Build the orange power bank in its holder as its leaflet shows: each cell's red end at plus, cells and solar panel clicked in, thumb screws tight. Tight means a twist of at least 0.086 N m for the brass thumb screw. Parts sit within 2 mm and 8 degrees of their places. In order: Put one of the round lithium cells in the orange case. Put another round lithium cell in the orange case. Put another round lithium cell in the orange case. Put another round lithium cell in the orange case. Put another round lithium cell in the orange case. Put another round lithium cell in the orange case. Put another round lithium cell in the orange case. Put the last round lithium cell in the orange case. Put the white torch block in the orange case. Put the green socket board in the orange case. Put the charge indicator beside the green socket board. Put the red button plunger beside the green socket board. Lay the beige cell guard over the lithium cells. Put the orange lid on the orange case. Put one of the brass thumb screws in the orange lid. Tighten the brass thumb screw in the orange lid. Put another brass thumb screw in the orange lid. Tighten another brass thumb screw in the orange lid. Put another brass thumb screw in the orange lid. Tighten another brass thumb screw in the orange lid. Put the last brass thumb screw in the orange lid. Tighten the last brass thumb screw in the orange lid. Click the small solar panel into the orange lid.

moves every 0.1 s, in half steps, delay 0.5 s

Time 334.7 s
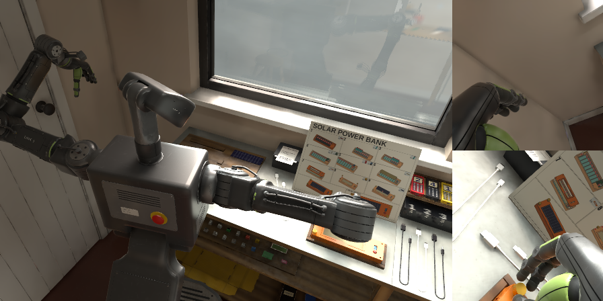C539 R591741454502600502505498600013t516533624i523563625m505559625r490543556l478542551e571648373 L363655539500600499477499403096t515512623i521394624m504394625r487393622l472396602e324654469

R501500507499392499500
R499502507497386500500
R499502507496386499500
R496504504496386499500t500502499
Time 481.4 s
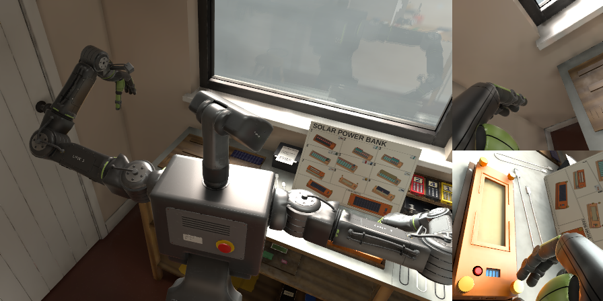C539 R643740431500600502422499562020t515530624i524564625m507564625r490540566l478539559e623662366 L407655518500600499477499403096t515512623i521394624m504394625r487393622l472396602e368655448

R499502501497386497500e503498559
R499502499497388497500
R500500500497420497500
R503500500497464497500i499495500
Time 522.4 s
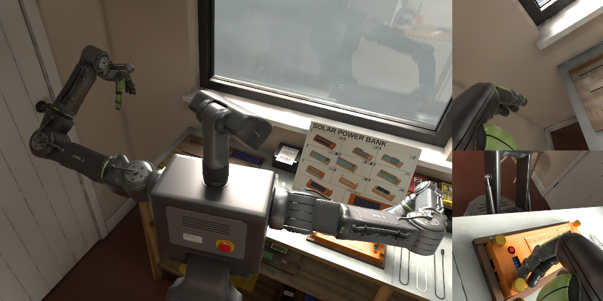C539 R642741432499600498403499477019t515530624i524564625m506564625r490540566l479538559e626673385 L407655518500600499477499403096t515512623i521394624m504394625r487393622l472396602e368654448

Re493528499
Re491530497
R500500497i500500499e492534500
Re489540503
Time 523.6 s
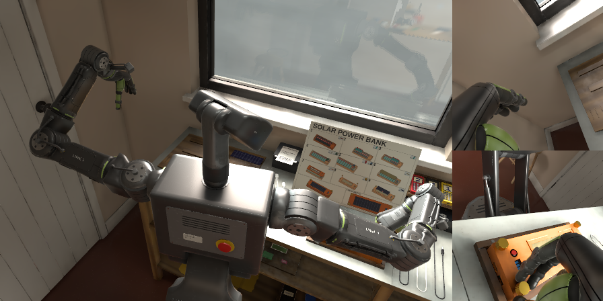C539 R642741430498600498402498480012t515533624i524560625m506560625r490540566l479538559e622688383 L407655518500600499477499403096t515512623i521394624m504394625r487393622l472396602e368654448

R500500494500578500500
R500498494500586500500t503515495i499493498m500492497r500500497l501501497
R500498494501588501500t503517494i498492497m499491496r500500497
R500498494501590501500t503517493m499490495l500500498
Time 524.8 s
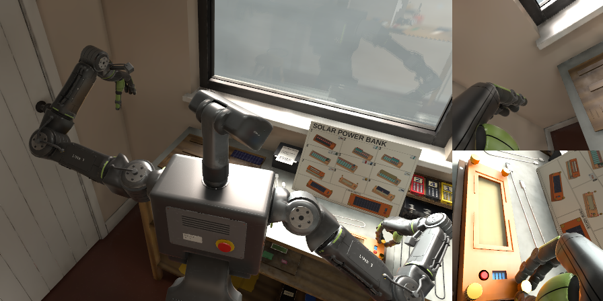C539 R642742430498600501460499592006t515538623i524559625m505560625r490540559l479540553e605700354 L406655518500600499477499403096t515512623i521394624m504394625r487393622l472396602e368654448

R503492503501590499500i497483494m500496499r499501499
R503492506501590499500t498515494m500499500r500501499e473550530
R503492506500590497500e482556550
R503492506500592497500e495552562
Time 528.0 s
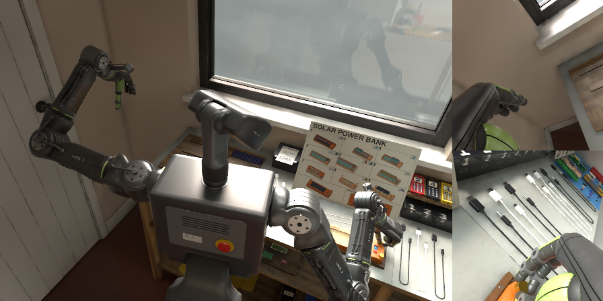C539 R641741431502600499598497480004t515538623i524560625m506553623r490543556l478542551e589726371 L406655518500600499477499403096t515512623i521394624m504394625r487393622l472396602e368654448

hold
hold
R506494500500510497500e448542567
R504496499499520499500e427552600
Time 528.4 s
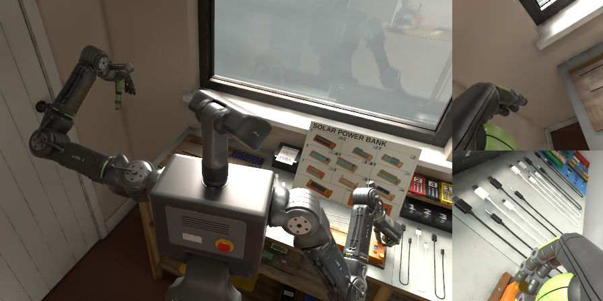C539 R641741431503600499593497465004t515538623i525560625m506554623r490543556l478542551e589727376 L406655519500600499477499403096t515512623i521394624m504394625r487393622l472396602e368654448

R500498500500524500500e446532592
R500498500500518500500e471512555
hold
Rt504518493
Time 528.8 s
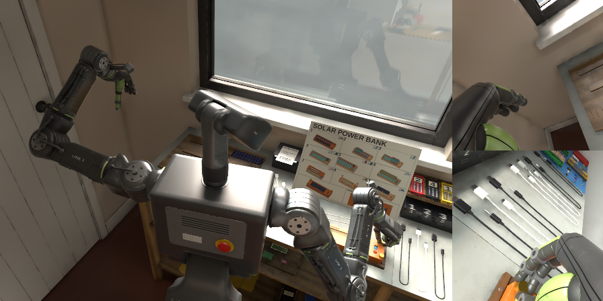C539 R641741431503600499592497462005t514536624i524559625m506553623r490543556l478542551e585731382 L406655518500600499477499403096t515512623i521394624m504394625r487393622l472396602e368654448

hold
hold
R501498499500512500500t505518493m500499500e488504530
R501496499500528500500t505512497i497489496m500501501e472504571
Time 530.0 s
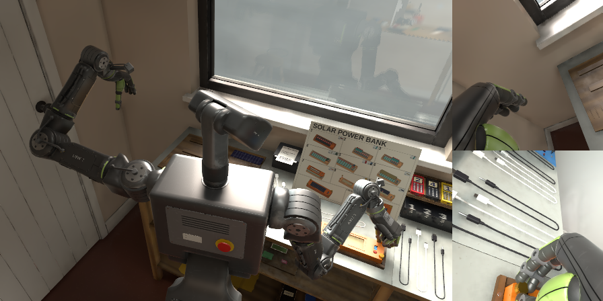C539 R641741431502600498577497437006t513537624i523559625m506556624r490543556l478542551e572736405 L406655519500600499477499403096t515512623i521394624m504394625r487393622l472396602e368655448

hold
hold
hold
hold
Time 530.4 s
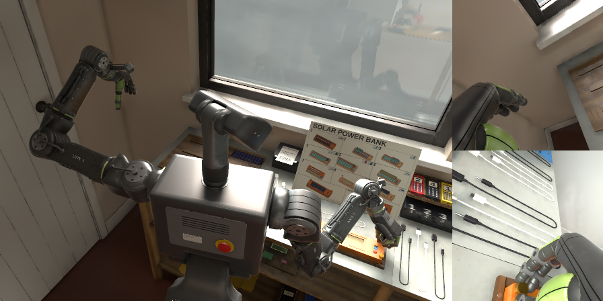C539 R641741431502600498571497430006t513536624i523559625m506556624r490543556l478542551e570735411 L406655518500600499477499403096t515512623i521394624m504394625r487393622l472396602e368654448

Rt506512496
hold
R503496497
hold
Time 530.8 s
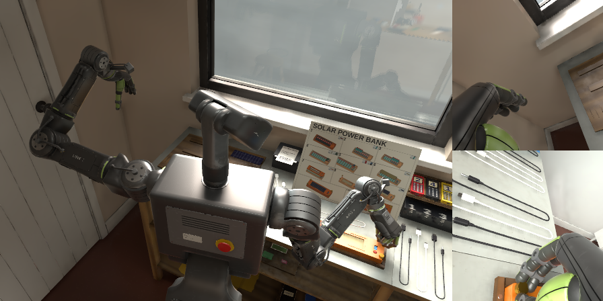C539 R641741431502600498567497426006t513536624i523559625m506557624r490543556l478542551e570734413 L406655518500600499477499403096t515512623i521394624m504394625r487393622l472396602e368654448

hold
R501496499500518500500t506516494i498487495m500499500e490492535
R501496499500532500500t507518493i498486494m500498499e488484558
R501498499500524500500t506520492m500497499
Rt506519493i498486494
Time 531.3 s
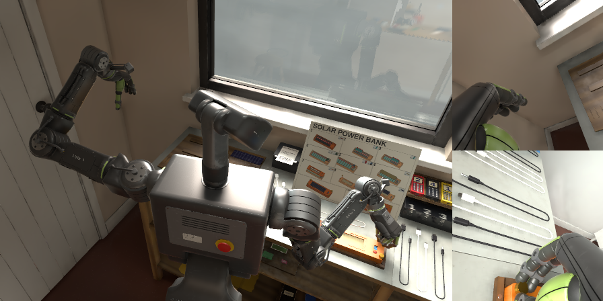C539 R641741431502600498567497426007t514536624i523559625m506556624r490543556l478542551e570734413 L406655519500600499477499403096t515512623i521394624m504394625r487393622l472396602e368654448

hold
hold
R503496500t503510497i498493498m500499500e496498510
R504496501500498500500t500501500i499500500m500501500e490496516
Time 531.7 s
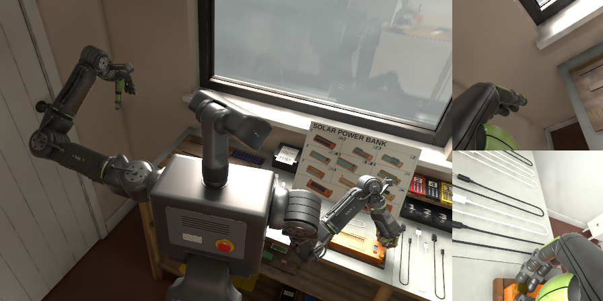C539 R641741431502600498556497417007t514536624i523559625m506556624r490543556l478542551e569732421 L406655519500600499477499403096t515512623i521394624m504394625r487393622l472396602e368654448

R503496500500496500500t500498500i500502500m500502500e489496514
R503498500501490499500t500496500i500504500m500504500e489500506
R501500499500456500500t501496500i500504500m500504500
R500500497500420500500i500503500
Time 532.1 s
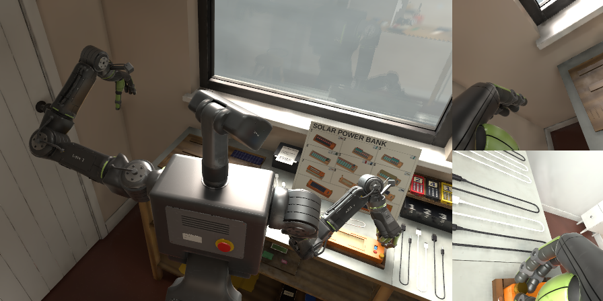C539 R641741431502600497554497416006t514536624i524559625m506556624r490543556l478542551e568732421 L406655519500600499477499403096t515512623i521394624m504394625r487393622l472396602e368654448

R499500496500404500500i500501500m500503500r500500501l500500501e485534407
R499500496500402500500m500503500r500500503l500498504
R501500496500400500500r500497505l500499503
R503498497501400501500t501499500r500498506l501498505e510508404
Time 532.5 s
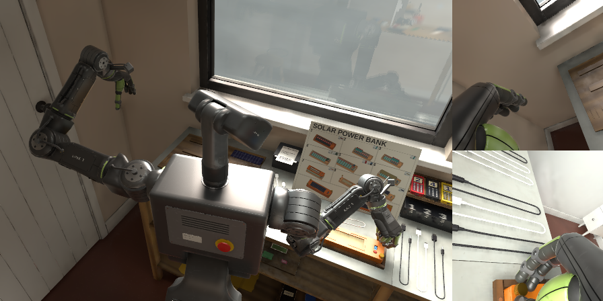C539 R641740432502600498561497421013t513532624i524562625m506559625r490543556l478542551e565733421 L406655519500600499477499403096t515512623i521394624m504394625r487393622l472396602e368654448

R503498497501402501500r500499503l500500503
R503500497503402500500r500500502l500500503
R503500497503400500500r500500502l500500502
R503500497501406501500r500499503
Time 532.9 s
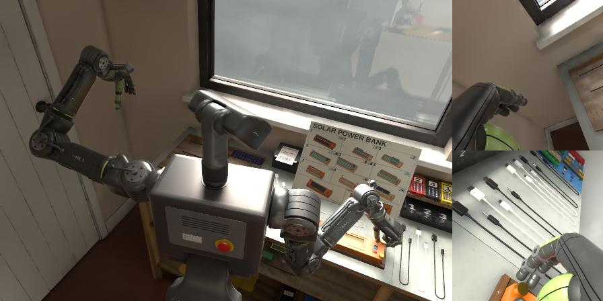C539 R641741431503600499598497480018t514530624i524564625m506563625r490542558l478541553e564739401 L406655518500600499477499403096t515512623i521394624m504394625r487393622l472396602e368655448

R503498497501442501500r500500502l501500501
Rr500500502l501500501
hold
hold
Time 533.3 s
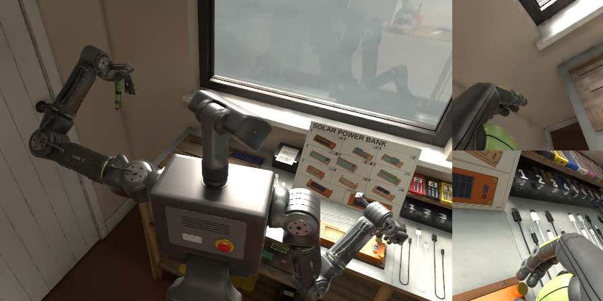C539 R641741431502600500586498552019t515529624i524564625m506564625r490540562l478540557e570737382 L406655518500600499477499403096t515512623i521394624m504394625r487393622l472396602e368654448

R500500500l500499501
hold
R501502501
hold
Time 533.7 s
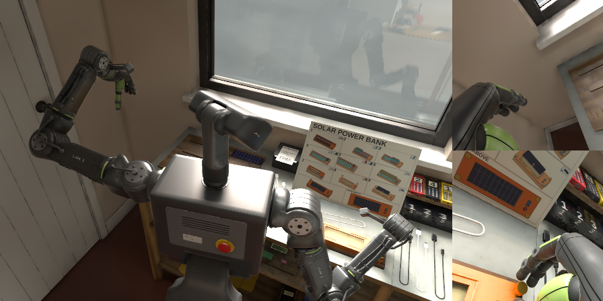C539 R641741431502600501562498578019t515529624i524564625m506564625r490540565l479540559e575735377 L406655518500600499477499403096t515512623i521394624m504394625r487393622l472396602e368654448

R500502500
R500500500
hold
Rt500505500i500495500m500496500
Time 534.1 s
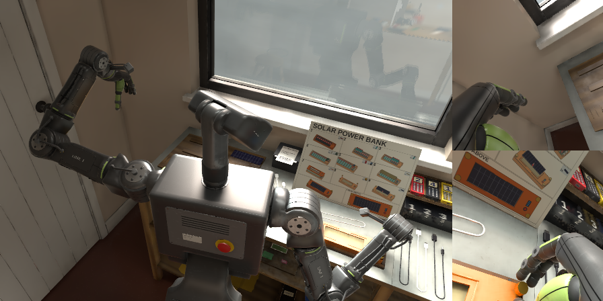C539 R641741431501600501563498578019t515529624i524564625m506564625r490540566l479539560e574735377 L406655518500600499477499403096t515512623i521394624m504394625r487393622l472396602e368654448

hold
R501500499500502500500i500495500m500496500
R501500499500504500500t500504500i500498500m500496500
Rt500504500i500500499m500496500
R500500500500502500500t499500500m500496500
R500502500500508500500t501508497i499494498m500497498l500500499
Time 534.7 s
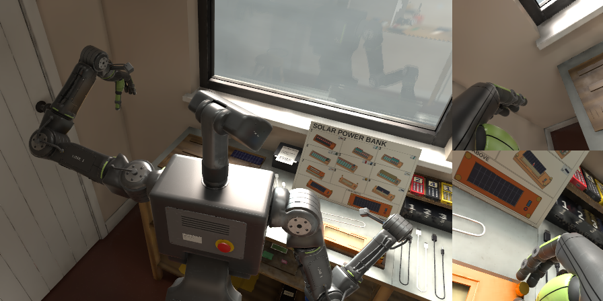C539 R641741431501600501563498578015t515532624i524562626m506562625r490540566l479539560e574735377 L406655518500600499477499403096t515512623i521394624m504394625r487393622l472396602e368654448

R500500500500536500500t501515495i498490498m500495497r500500497l501500497
R500500500500564500500t502517494i498489497m499494496
R499500501500576500500r500500497
R499498501500572500500t503518493i497489496m499493497r500500497l501501497e482508536
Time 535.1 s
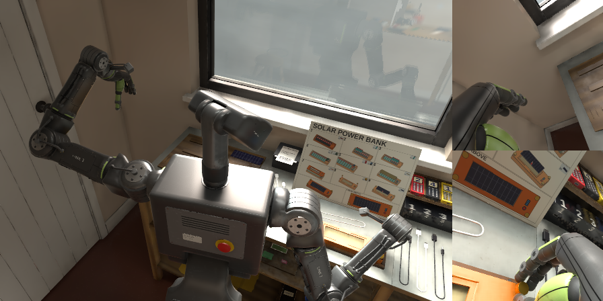C539 R641741431501600501564498577009t515535625i524560625m506558625r490540566l479539560e574735377 L406655518500600499477499403096t515512623i521394624m504394625r487393622l472396602e368654448

R501498501499546499500t504520492i497488496m500492497
Rt505522491i497487495m500491496r500500497
R501498499t504519493i498488496m500494497r500500497l500500498
R501498499500500500500t504517494i498490497m500495498l500500498
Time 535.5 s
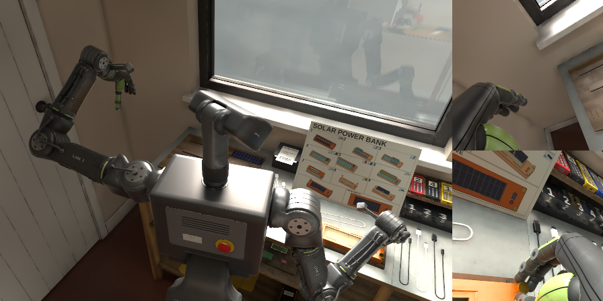C539 R641741431502600501586498552006t514536624i524559625m506557624r490540563l479539557e568738385 L406655518500600499477499403096t515512623i521394624m504394625r487393622l472396602e368654448

R501498499500502500500t503515495m500496498r500501497l500500498
R501498499500518500500l500501498
R501500499500530500500e506500511
R501500499500522500500
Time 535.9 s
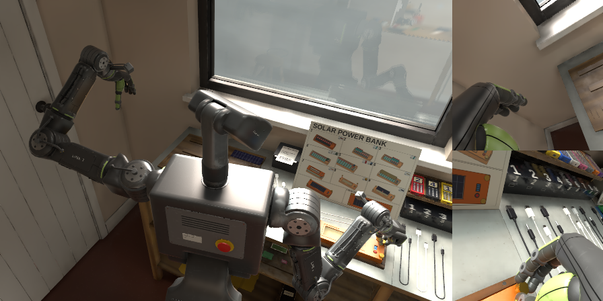C539 R641741431503600500597497526006t514537624i524559625m506556624r490540560l479540554e567738387 L406655518500600499477499403096t515512623i521394624m504394625r487393622l472396602e368654448

Rt504516494r499502499l500501499
hold
hold
Rt503517494i497489496m500495498
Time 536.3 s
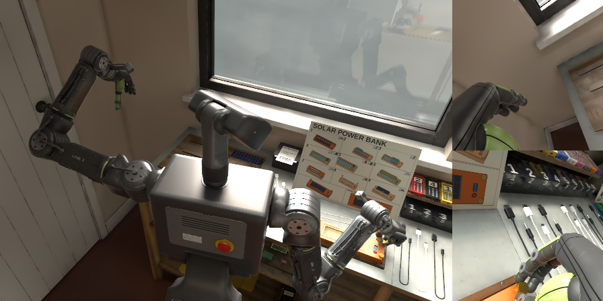C539 R641741431503600500598497517006t514536624i524558626m506556624r491541557l479540552e567738389 L406655518500600499477499403096t515512623i521394624m504394625r487393622l472396602e368654448

Rt503518493m500495497r500501500
Rt504520492i497488495m500494497
Rt504522491i498487495m500493497
Rt504523491i498486495m500493497
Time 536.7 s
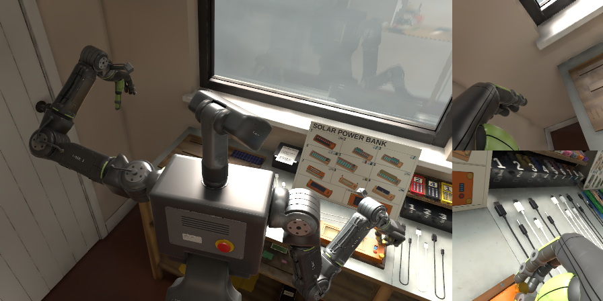C539 R641741431503600500599497511006t515536624i524559626m506556624r490542556l478542551e567738389 L406655518500600499477499403096t515512623i521394624m504394625r487393622l472396602e368655448

hold
R503498500500506500500t503519492i497488495m500495497
R503498500500520500500t503516494i497490496m500497498
R501500501500530500500t503517494m500496498
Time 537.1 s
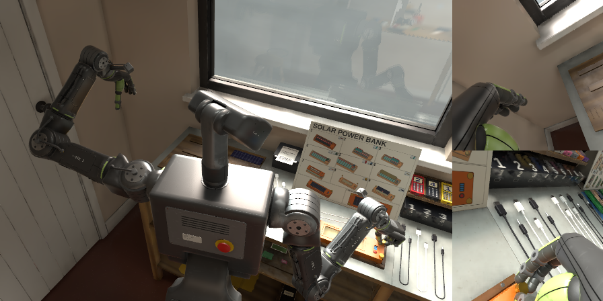C539 R641741431503600500599497511006t515536624i524558626m506556624r490543556l478542551e567738389 L406655518500600499477499403096t515512623i521394624m504394625r487393622l472396602e368655448

R500498500500522500500t504520493i497489496m499495498
Rt504522491i496488495m499493497
Rt504519492m499494497
Rt504515494i497490496m500496498
Rt504516494i498489496
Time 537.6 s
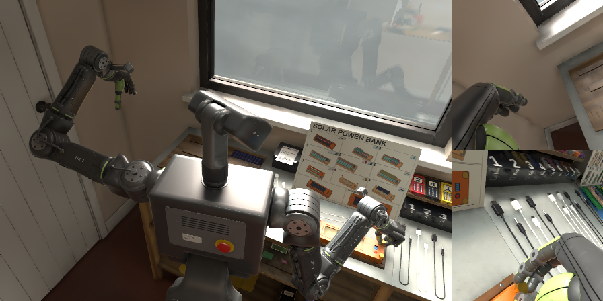C539 R641741431503600500600497501006t515536624i525558625m506556624r490543556l478542551e567739392 L406655518500600499477499403096t515512623i521394624m504394625r487393622l472396602e368655448

hold
Rt503517494
hold
hold
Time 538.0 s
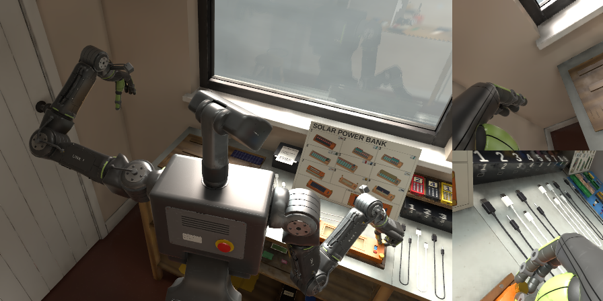C539 R641741431503600499600497495006t515537624i523559626m505556624r490543556l478542551e567739393 L406655518500600499477499403096t515512623i521394624m504394625r487393622l472396602e368655448

hold
R503498500500518500500
R500498500500532500500
R500498500500524500500t503519493i498488496
Rm500495497
Rt503516494i498489496m500496498
hold
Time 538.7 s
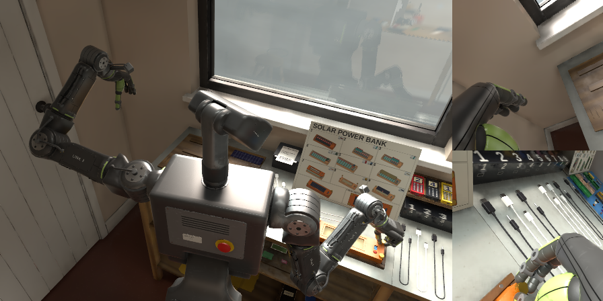C539 R641741431503600499599497490006t515536624i524559626m506556624r490543556l478542551e567739395 L406655518500600499477499403096t515512623i521394624m504394625r487393622l472396602e368655448

Rm500497499
hold
hold
hold
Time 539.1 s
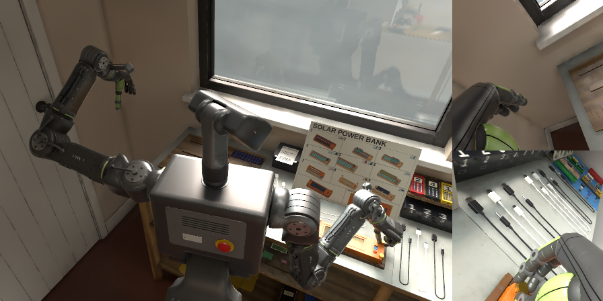C539 R641741431503600499598496479006t515536624i525558626m506556624r490543556l478542551e566738398 L406655518500600499477499403096t515512623i521394624m504394625r487393622l472396602e368655448

R503496497
Re507498496
Rt504517494i497489496m500496498
R501498499t504520492i496488495m500495497
Rt504522491i496486495m500494497
Rt504523490i497486494
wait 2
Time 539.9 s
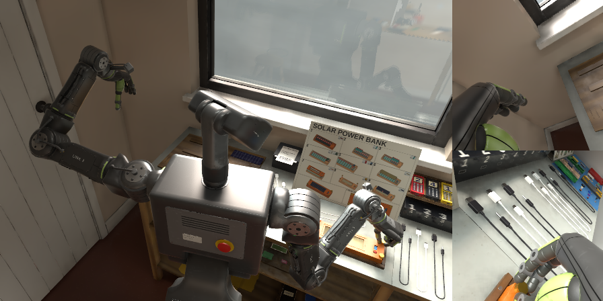C539 R641741431503600499598497479006t515536624i525558626m506556624r490543556l478542551e567738397 L406655519500600499477499403096t515512623i521394624m504394625r487393622l472396602e368655448

hold
hold
R501496499500518500500
R501496499500532500500
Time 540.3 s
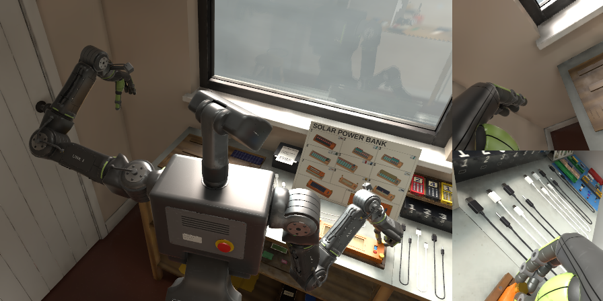C539 R641741431503600499598496479005t515537624i525558625m506556624r490543556l478542551e567738397 L406655518500600499477499403096t515512623i521394624m504394625r487393622l472396602e368655448

R503496500500524500500
hold
hold
hold
hold
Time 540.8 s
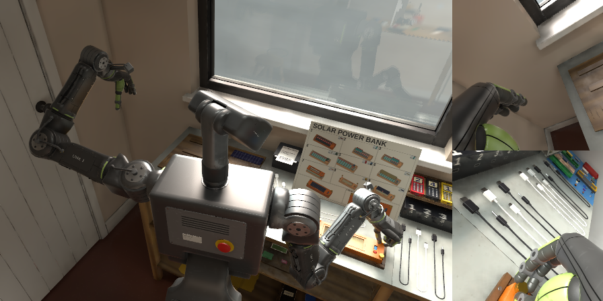C539 R641741431503600499595496468005t515537624i525558625m506556624r490543556l478542551e567738401 L406655518500600499477499403096t515512623i521394624m504394625r487393622l472396602e368655448

hold
R501498499500518500500
R501498499500532500500
R503496500500524500500
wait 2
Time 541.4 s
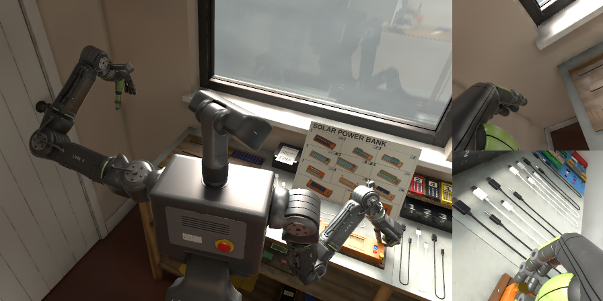C539 R641741431503600498593496464005t515537624i525558625m506556624r490543556l478542551e567738402 L406655519500600499477499403096t515512623i521394624m504394625r487393622l472396602e368655448

hold
R501496499501518501500
R501496499500532500500
R503498500500524500500t506523490i496485494
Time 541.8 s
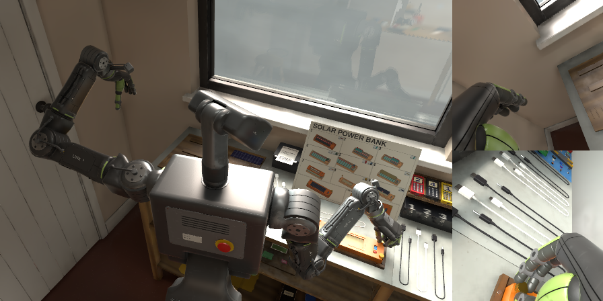C539 R641741431503600498587496450005t515537624i525558625m506556624r490543556l478542551e567737406 L406655519500600499477499403096t515512623i521394624m504394625r487393622l472396602e368655448

hold
hold
R501496499500518500500e510494510
R503496500500532500500
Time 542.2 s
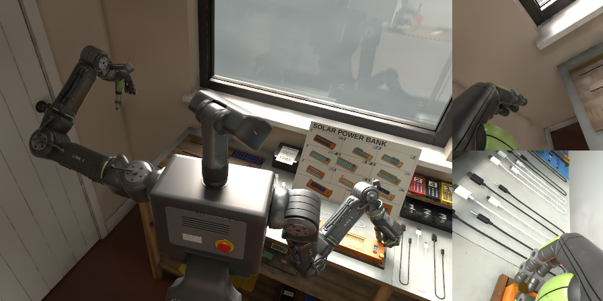C539 R641741431503600498582497443006t515537624i525558625m506556624r490543556l478542551e568736410 L406655518500600499477499403096t515512623i521394624m504394625r487393622l472396602e368655448

R503496500500524500500
hold
hold
hold
